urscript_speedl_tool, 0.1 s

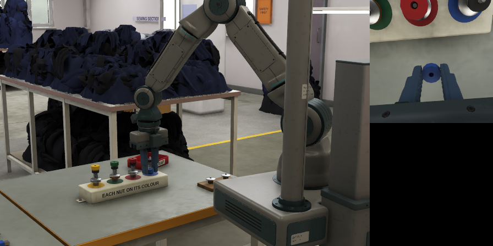R -107 466 1536, 1 100 0, 79 -1 61, 25. Base. Camera 1373, 0 21 98, 100 0 0

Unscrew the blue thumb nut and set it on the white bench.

speedl(in_tool([-0.001, -0.004, 0.190, 0.00, 0.00, 0.00]), a=5)
rq_move(255)
set_base([0.000, 0.000, 0.00])
